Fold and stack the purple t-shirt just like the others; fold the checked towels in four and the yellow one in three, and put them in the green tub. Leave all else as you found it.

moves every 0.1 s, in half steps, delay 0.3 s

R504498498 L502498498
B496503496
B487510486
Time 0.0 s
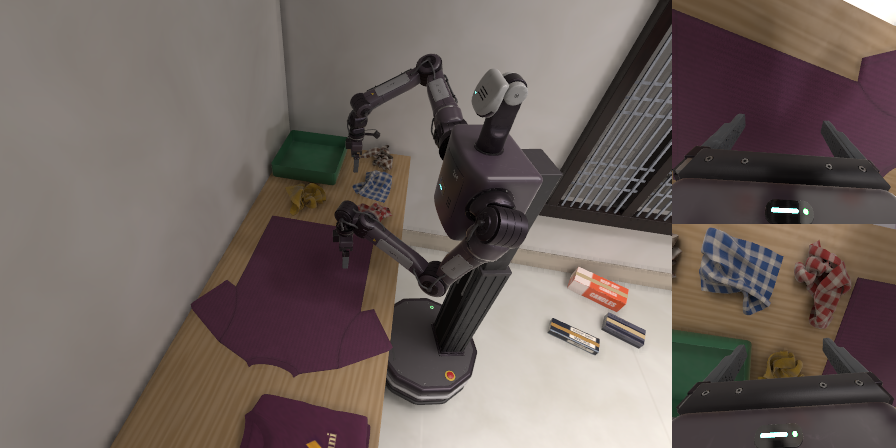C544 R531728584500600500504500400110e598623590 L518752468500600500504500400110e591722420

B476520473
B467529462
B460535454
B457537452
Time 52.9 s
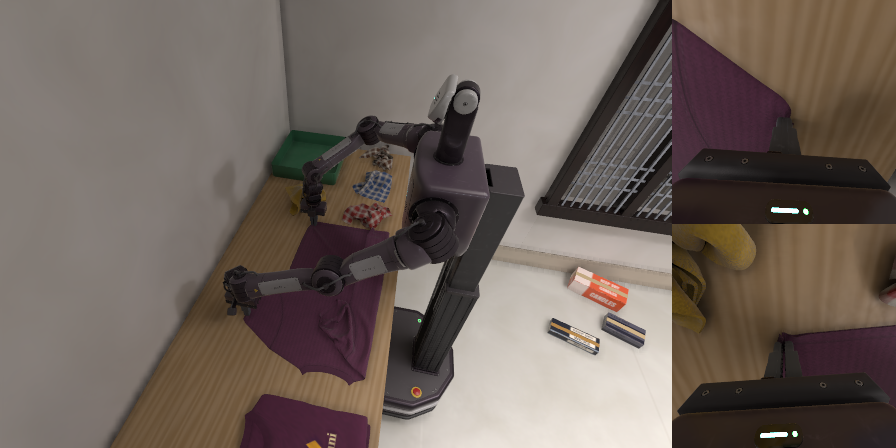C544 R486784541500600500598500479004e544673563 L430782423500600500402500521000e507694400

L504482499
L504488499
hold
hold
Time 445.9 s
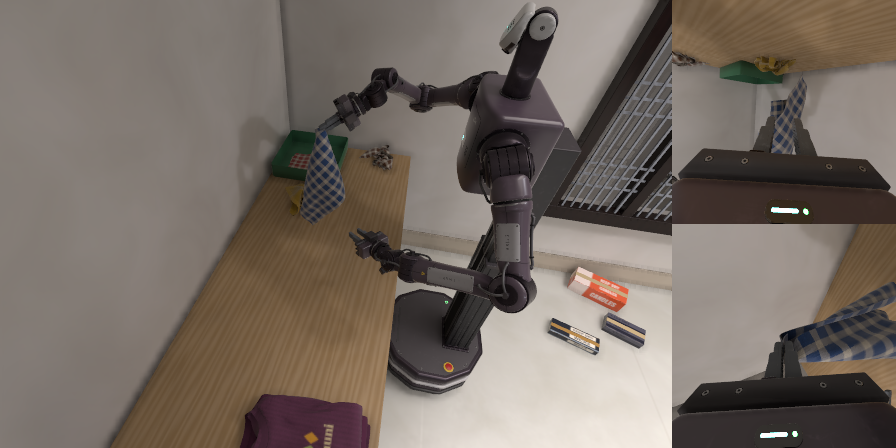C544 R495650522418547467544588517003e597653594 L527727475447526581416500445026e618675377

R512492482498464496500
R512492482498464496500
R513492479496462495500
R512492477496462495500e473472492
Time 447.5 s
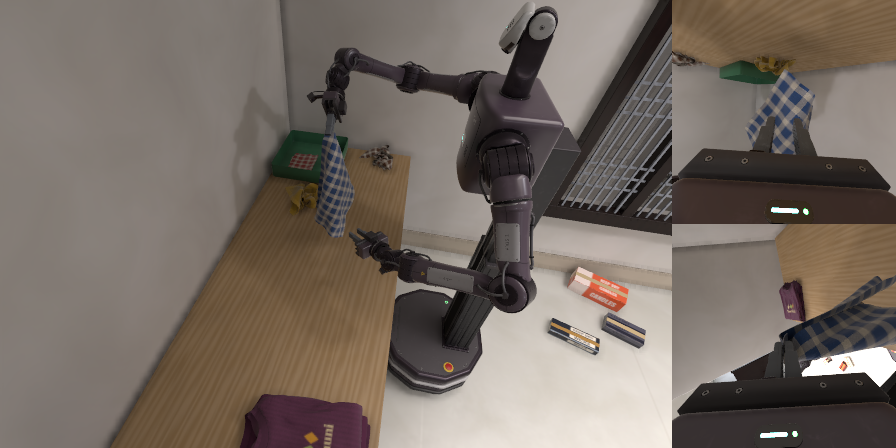C544 R502646506489549413523586545003e580631588 L527727475447526581416500445026e619675377

hold
hold
R504500498
hold
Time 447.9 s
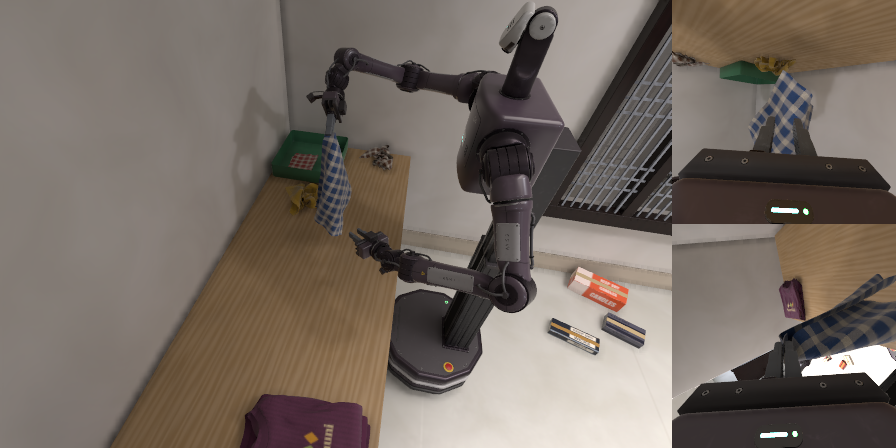C544 R502646506489549413523586545003e580631588 L527727475447526581416500445026e619675377

R504500498
hold
hold
hold
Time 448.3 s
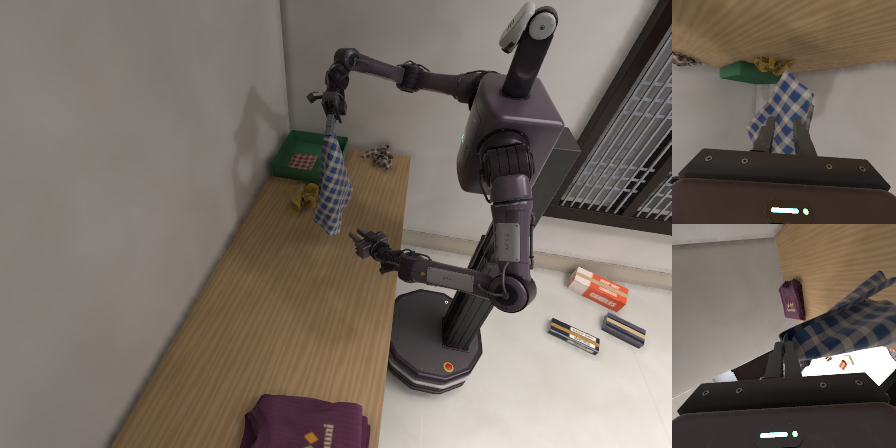C544 R502646505489549413523586545003e580631588 L527727475447526581416500445026e619675377

hold
hold
hold
hold
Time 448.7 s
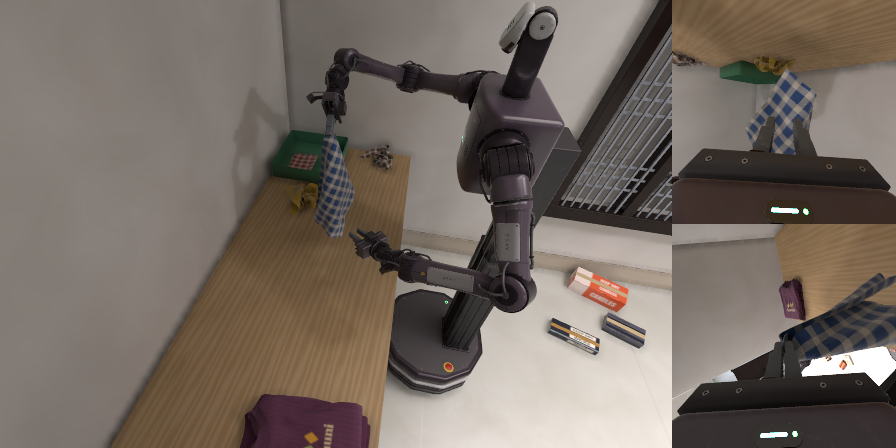C544 R502647505489549413523586545003e580631588 L527727475447526581416500445026e619675377

hold
hold
hold
hold
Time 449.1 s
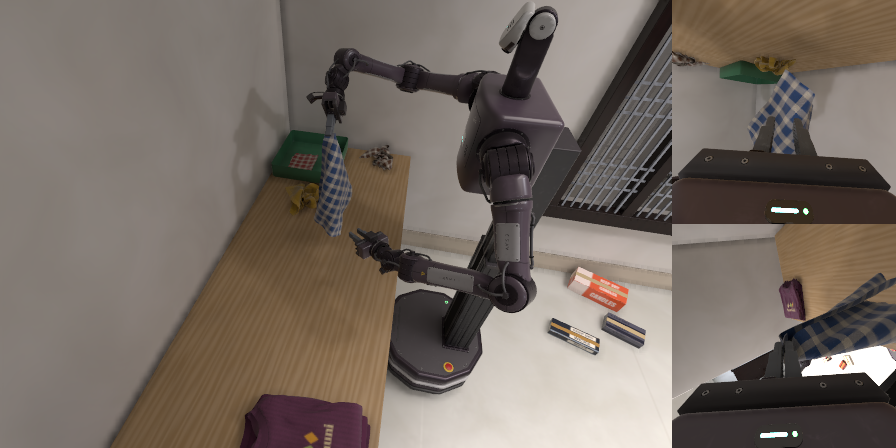C544 R502647505489549413523586545003e580631588 L527727475447526581416500445026e619675377

hold
hold
hold
hold
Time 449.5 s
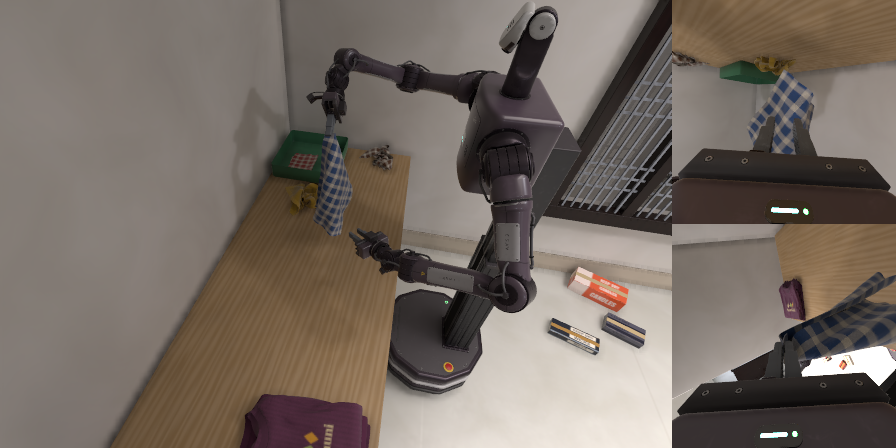C544 R502647505489549413523586545003e580631588 L527727475447526581416500445026e619675377

hold
hold
hold
hold
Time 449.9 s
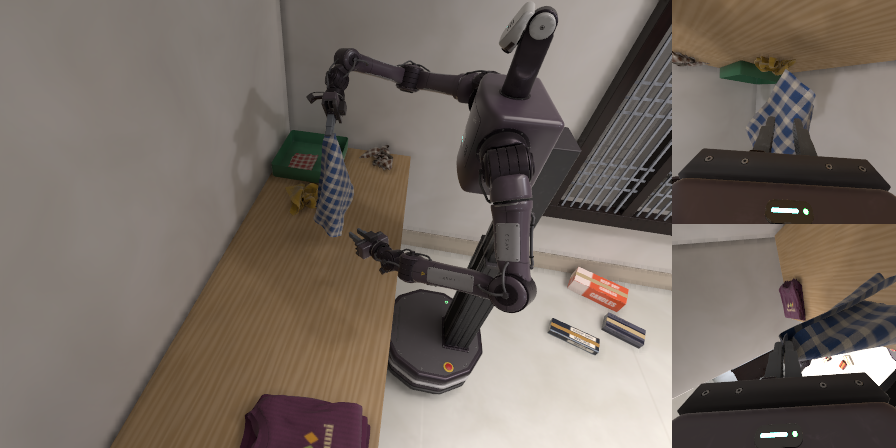C544 R502647505489549413523586545003e580631588 L527727475447526581416500445026e619675377

hold
hold
hold
hold
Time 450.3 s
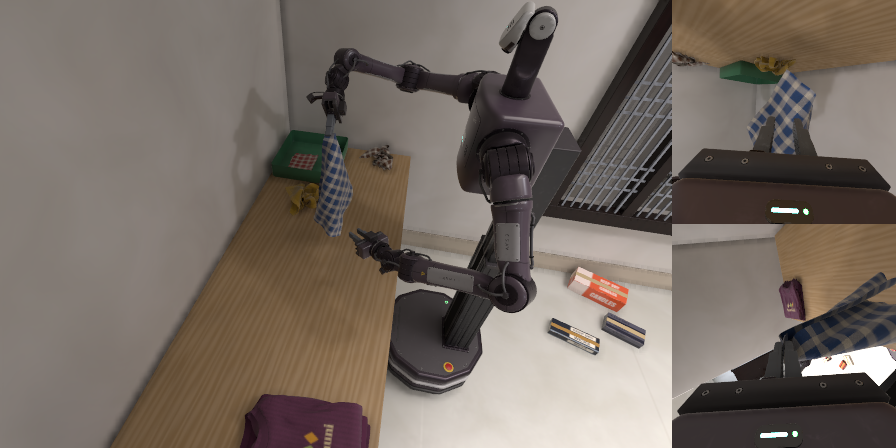C544 R502647505489549413523586545003e580631588 L527727475447526581416500445026e619675377

hold
hold
hold
hold
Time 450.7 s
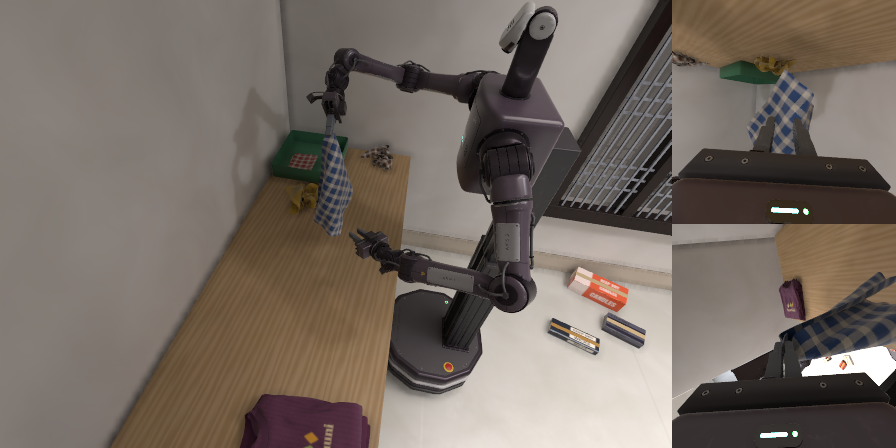C544 R502647505489549413523586545003e580631588 L527727475447526581416500445026e619675377

hold
hold
hold
hold
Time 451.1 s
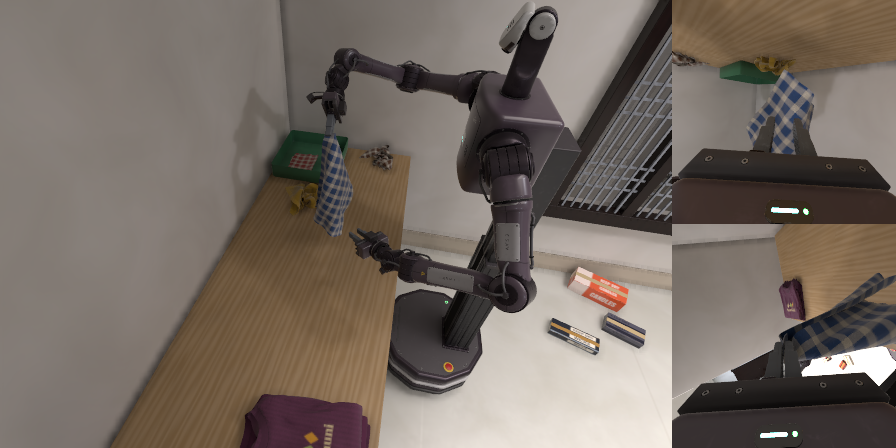C544 R502647505489549413523586545003e580631588 L527727475447526581416500445026e619675377

hold
hold
R506496499500498500500 L504500498503502501500
R507494497500496500500e495484498 L506504498505504502503
R513490494501492502500e496476500 L510510498508508503500
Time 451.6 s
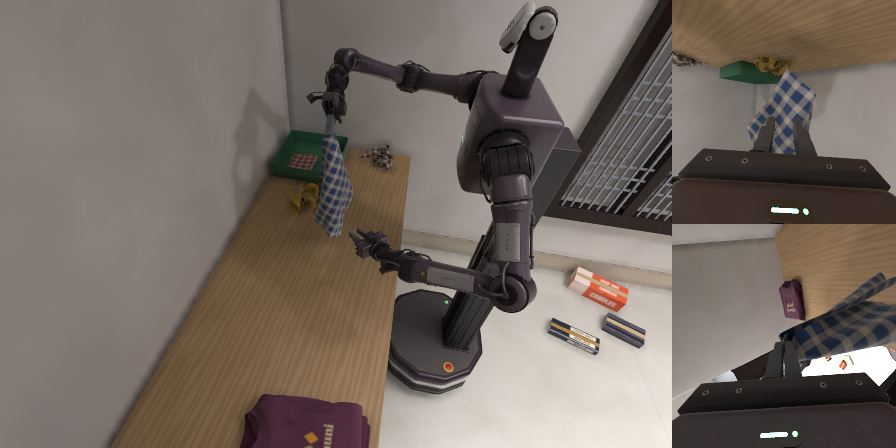C544 R502647505489549413523586545003e580631588 L527727475447526581416500445026e619675377

R517484495501490502500e494478496 L514514496511512504505
R523482492500486500500e488474492 L517518493513516505500
R524482490499484498500e486470488 L518522492516520506508
R524482490500484500500e487468490 L518524492516520506500
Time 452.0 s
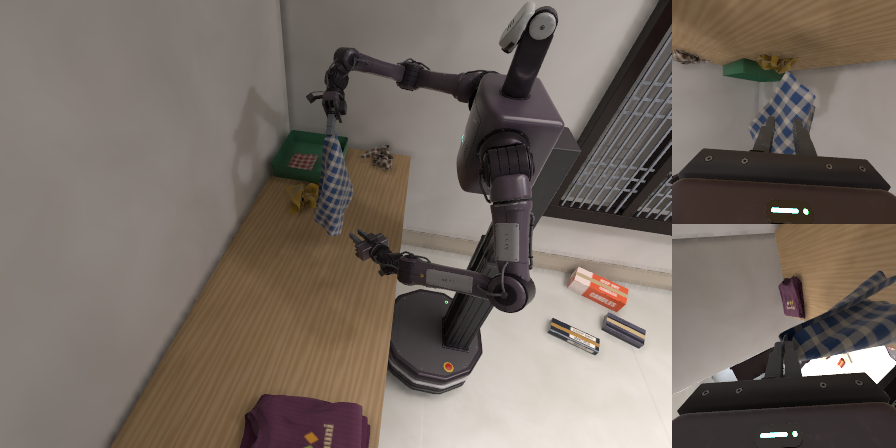C544 R504645505492549413520586547003e579627588 L528729474451521584414501449026e617675377

R525480492500482500500e487466486 L518524490516520506500
R525480492500482500500e485468485 L520524491517520508500
R525480492500484500500e489468485 L519522489517518508503e453508518
R523480492500486500500e491468489 L516518491513516505500e453502522
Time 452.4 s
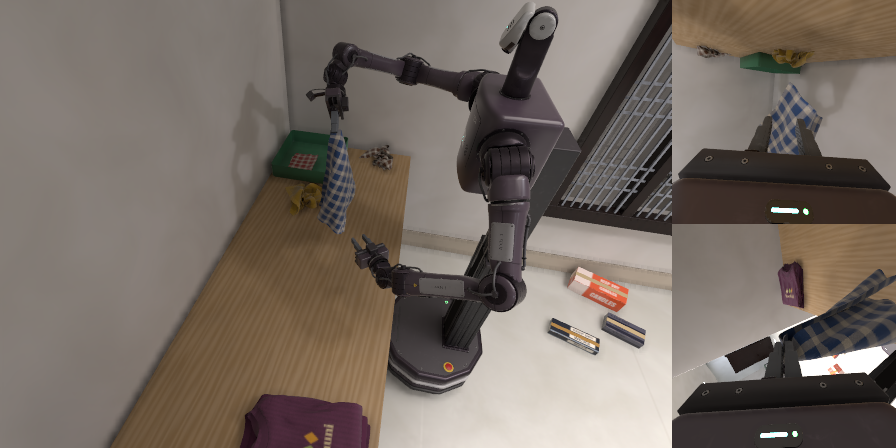C544 R508641502503549413515586549003e577621586 L531734473463509592407502462034e610677379

R520484496500488500500e492468491 L515516494511514504500
R516492497500490500500e492476492 L512512497508510503500
R510492498e495484493 L507506497503506503500
R508496499
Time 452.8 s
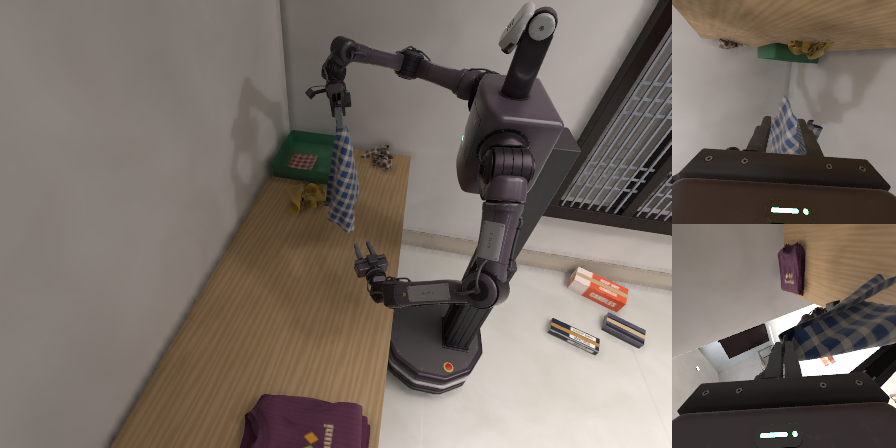C544 R512637501513549414509586550003e576614585 L534739470475496597403501475037e601679383

hold
hold
L503498501
hold
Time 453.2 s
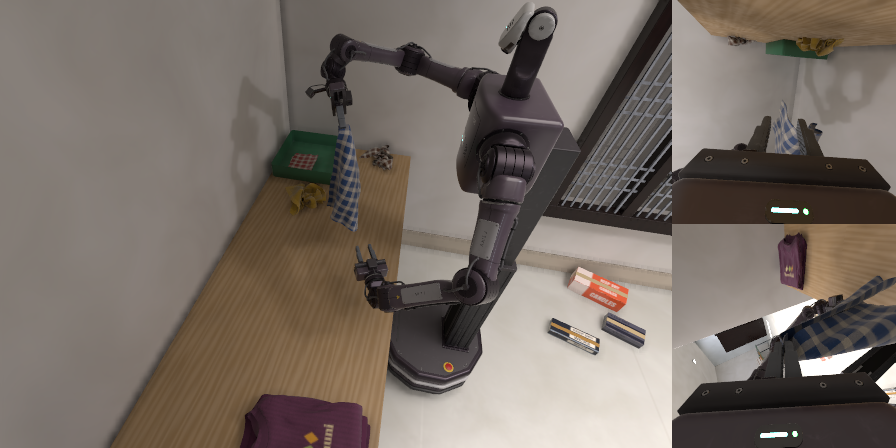C544 R514636500516549414508586551003e576613584 L536740470479493598402500479037e599679383

hold
hold
L503500503
hold
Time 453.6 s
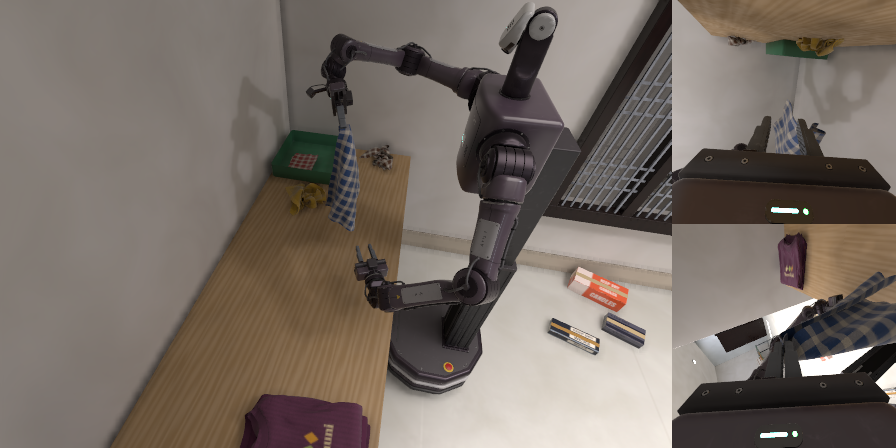C544 R514636500516549414508586550003e576613584 L536740470479494598402500479037e599679383

hold
hold
hold
hold
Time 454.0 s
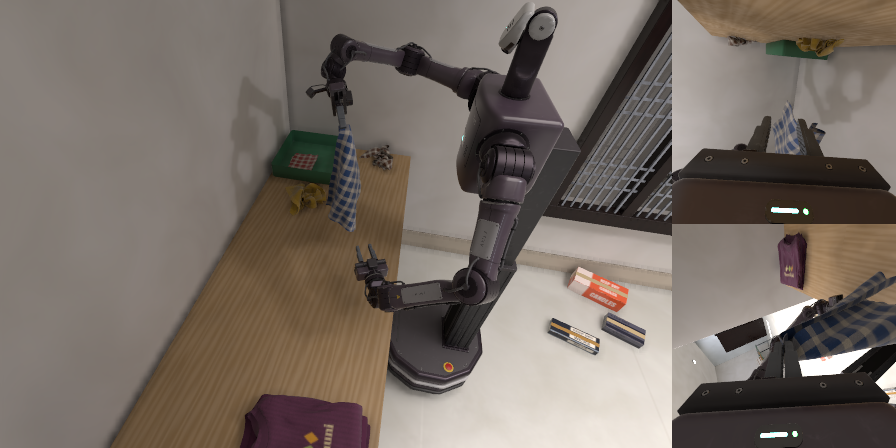C544 R514636500516549414508586550003e576613584 L536740470479494598402500479037e599679384

hold
hold
hold
hold
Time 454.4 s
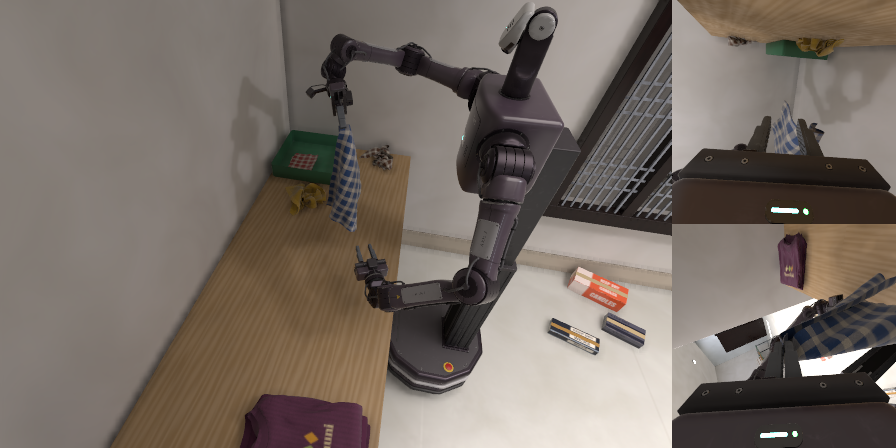C544 R514636500516549414508586550003e576613584 L536740470479494598402500479037e599679384

hold
hold
hold
hold
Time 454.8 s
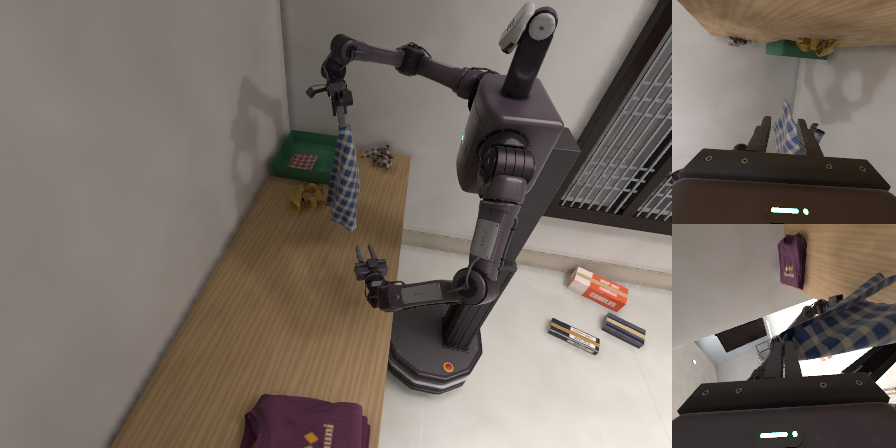C544 R514636500516549414508586550003e576613584 L536740470479494598402500479037e599679384

L502498504
L500496509
L498496516
L495496524
L494496531
L494496535
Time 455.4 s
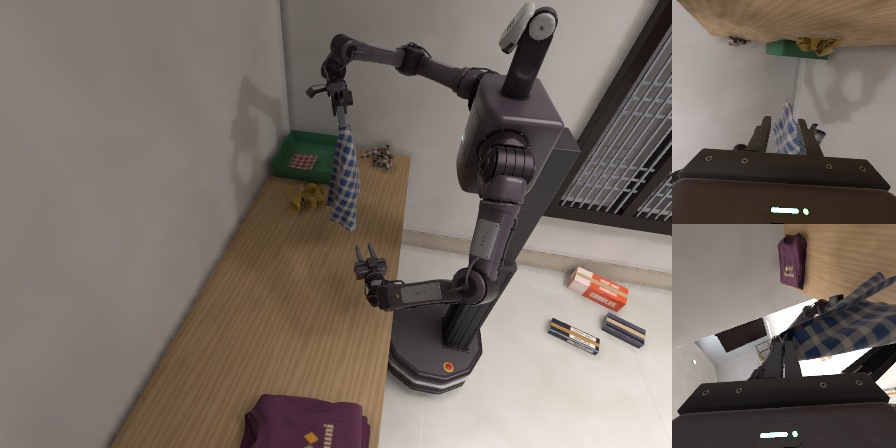C544 R514636500516549414508586551003e576613584 L535740472479494598402500479037e599679384

L494496535
L494496535
L494496535
L492496536
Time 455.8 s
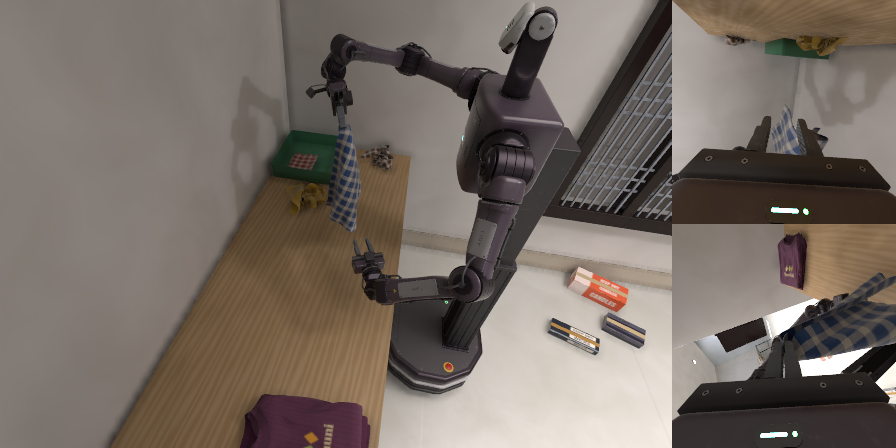C544 R514636500516549414508586550003e576613584 L533739479479493598402500479037e598682388

L492496536
L492494536
L493496534
L493496534
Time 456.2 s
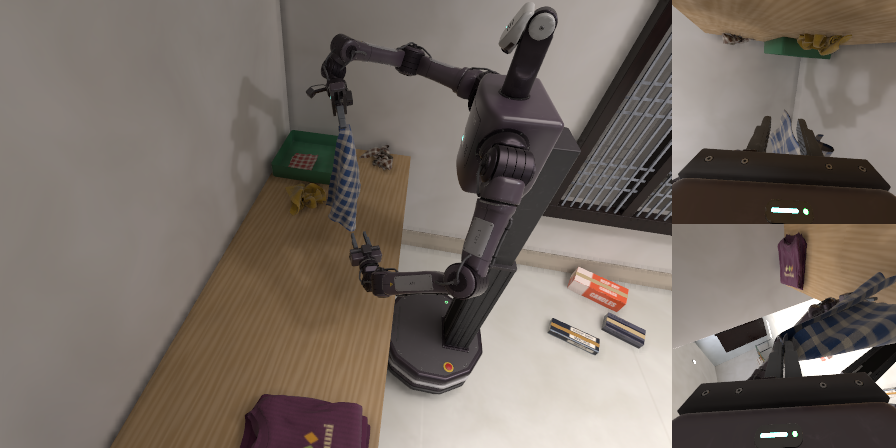C544 R514636500516549414508586550003e576613584 L531739487479493598402500479037e596684392

L494496531
L496496526
L498498516
L500498509
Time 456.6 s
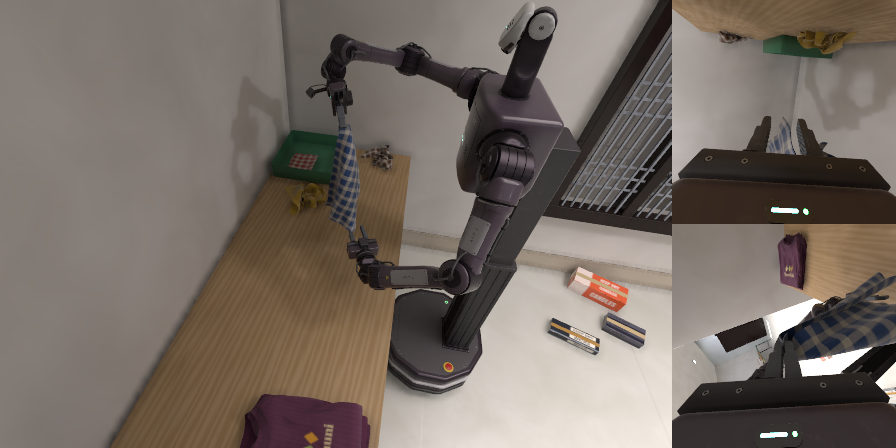C544 R514636500516549414508586550003e576613584 L529738495479493598402500479037e594685396

hold
L503498501
hold
hold
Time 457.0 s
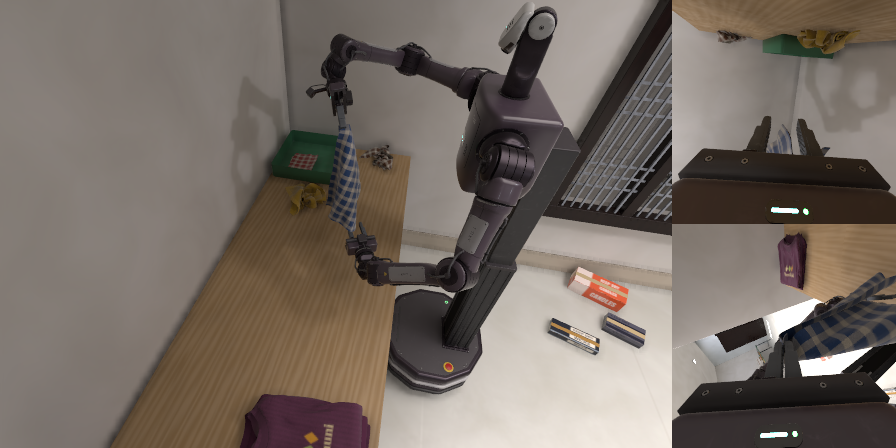C544 R514636500516549414508586550003e576613584 L528738497479494598402500479037e593686398

L502498499503500501464
hold
L503498501500500500500
hold
L502498499
hold
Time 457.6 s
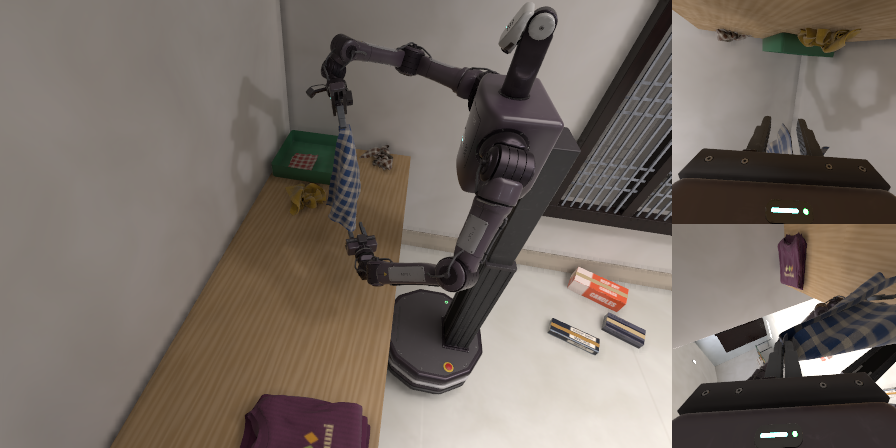C544 R514636500516549414508586550003e576613584 L528738497479492597402500479035e593686398

hold
hold
hold
hold
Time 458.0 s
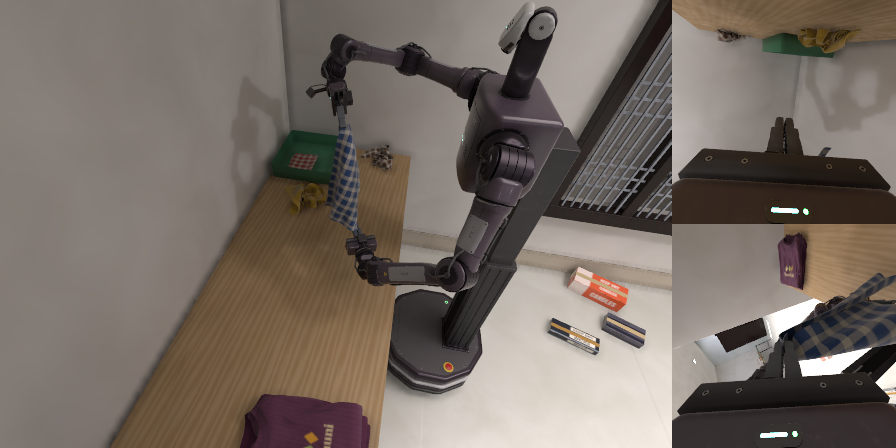C544 R514636500516549414508586550003e576613584 L528738497479493597402500479002e593686398

hold
hold
hold
hold
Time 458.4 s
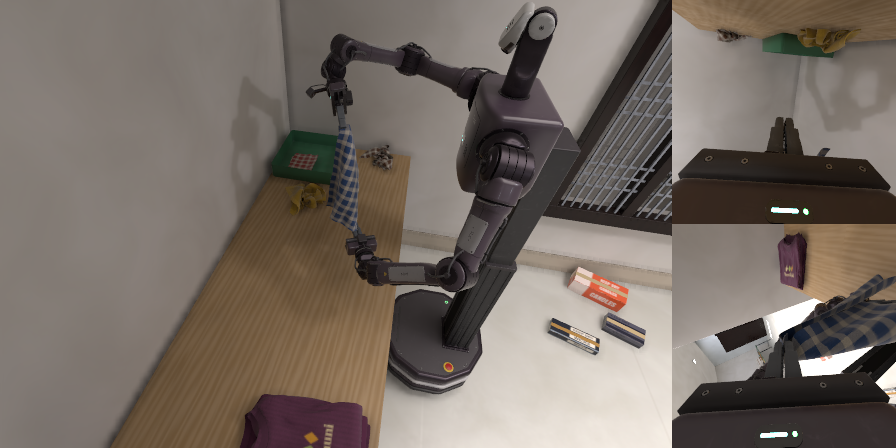C544 R514636500516549414508586550003e576613584 L528738497479493597402500479002e593686398

L504498498
hold
L502498499
hold
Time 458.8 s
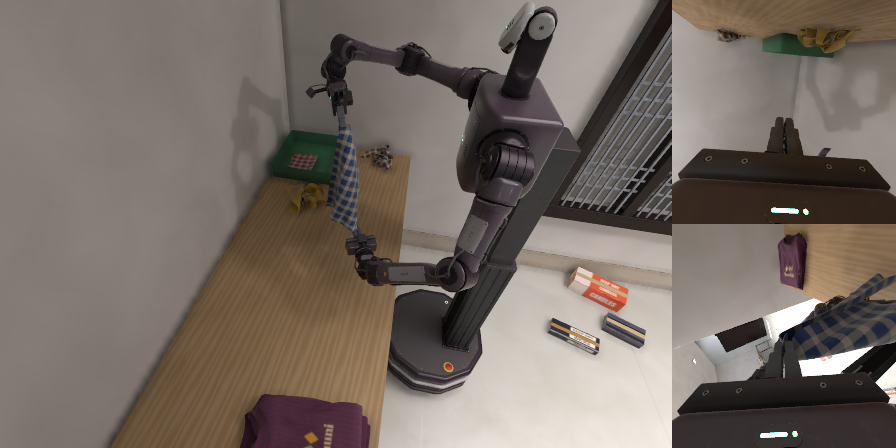C544 R514636500516549414508586550003e576613584 L528738497479493597402500479002e593686398

hold
hold
hold
R505504507497500499500 L498494494496500502500
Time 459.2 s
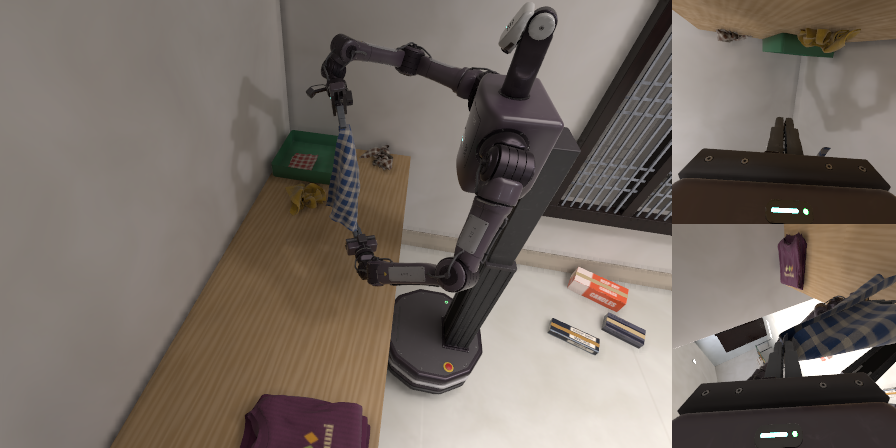C544 R514636500516549414508586550003e576613584 L528738497479493597402500479002e593686398

R504514514497504497500e508504509 L491490489493498503500
R505526526495508493500e517514523 L483482481485496506500
R510538537493512490500e527530527 L475474474481494511500
R510548544490516487500 L468468466475492513500
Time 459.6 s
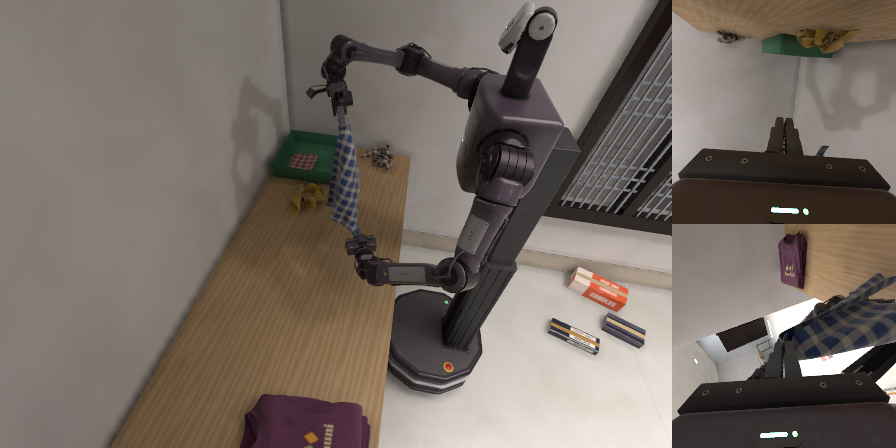C544 R514638502515548413509587549003e577614586 L527737496478495598402498478002e593685397

R509552546489518485500 L464464463471490515500
R510556548489518485500 L463462464471490515500
R508556544489518485500 L463460466471492515500
R507554541489520485500 L464460468471492515500
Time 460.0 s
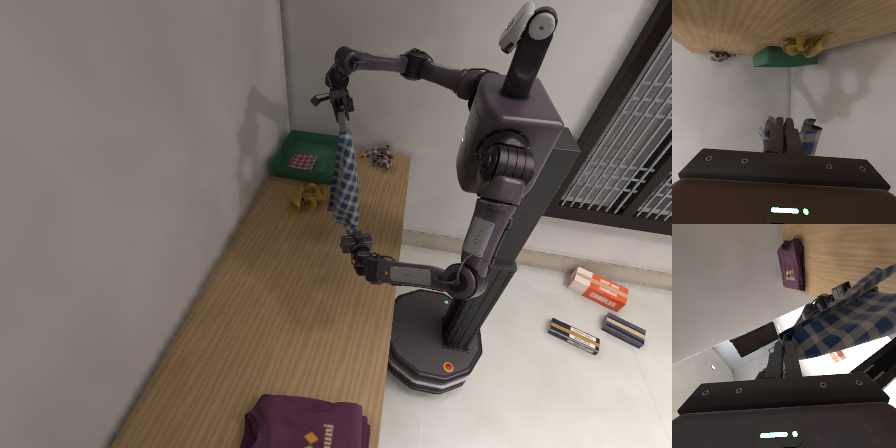C544 R515648511509540409523588542003e585623594 L520731489472511595405485474002e595680387

R508554538491518484500 L468460470471490515500
R509556535491518484500 L469458474471490515500
R508556534489520485510 L471458478471490515500
R507556532488522483506 L470456480470490515500
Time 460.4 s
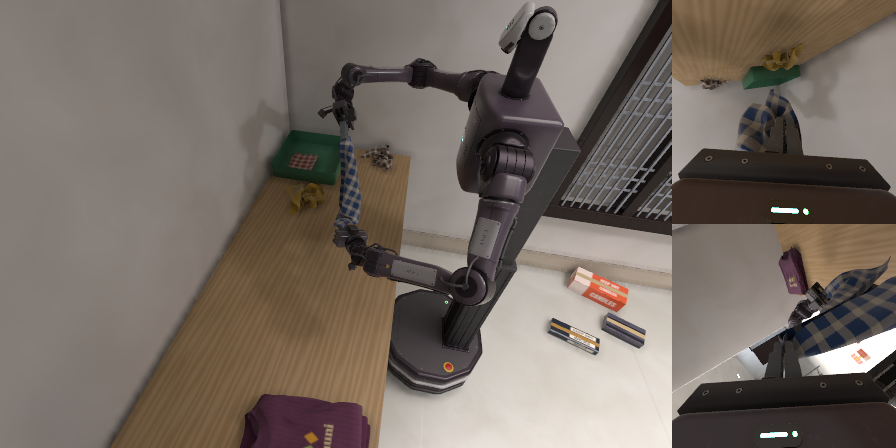C544 R516661520501533405539587530003e594633600 L511722482464528589409469473002e595673378

R510556528488522481513 L471456484470490515500
R514556527487522480500 L472454486471492515500
R518558527487524480521 L472454486473492514500
R521558524485524480500 L472452486471490515500
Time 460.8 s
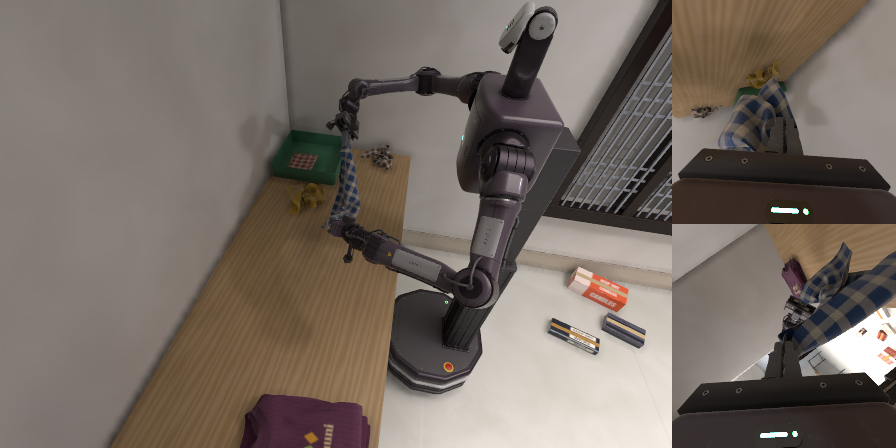C544 R517674528489525404554583515003e604642603 L504713477453543577415453475002e592668374

R523556518485524480524 L477452486471490515500
R523552512487524480500 L480452489471492513500
R520550507488524481500 L483454492472492512500
R518548501488524481500 L489458496477492512500
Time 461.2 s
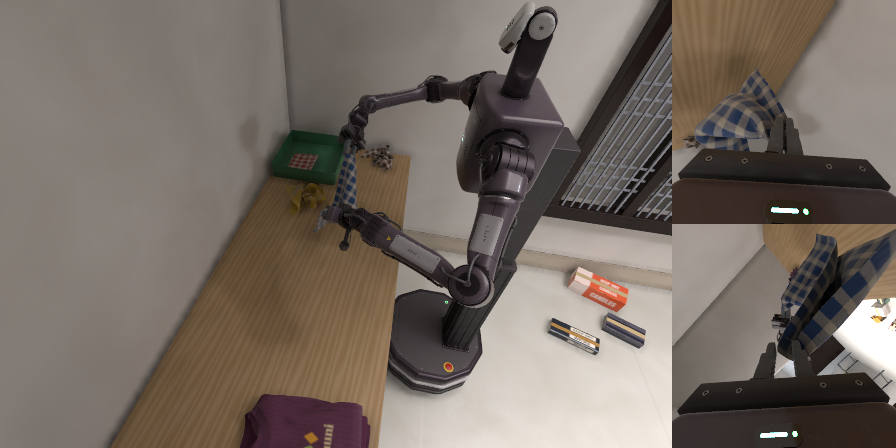C544 R521687533475517405567574496032e616650604 L498703474443553563423439481002e588664372

R517546495487524480500 L493460499481494511500
R521544489487524480500 L494460502482494510500
R522542486487524480500 L497462503482494508500
R521540484486526482500 L498464505482494508500
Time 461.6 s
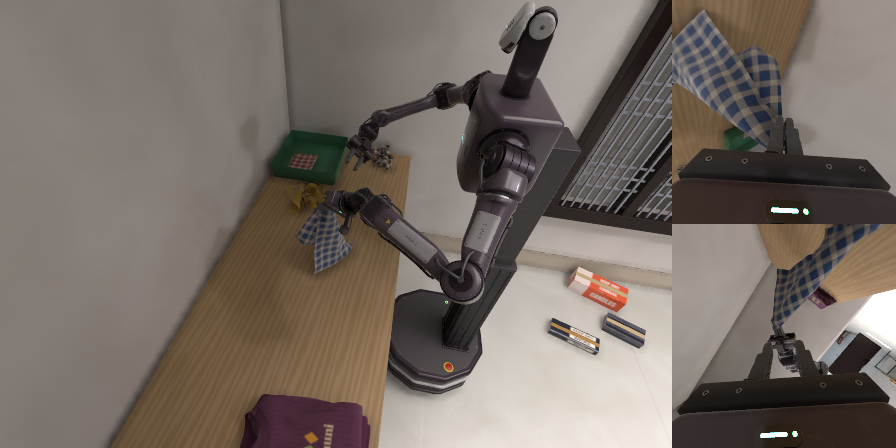C544 R525698534460513409575561476032e627656603 L495693473435558549429430490002e582663374

R521538482486526482497 L499464507484494509500
R521538482487524480500 L501466508484494509500
R520536481487524480500 L501466508483496507500
R517532479487524480500 L501464506483496507500
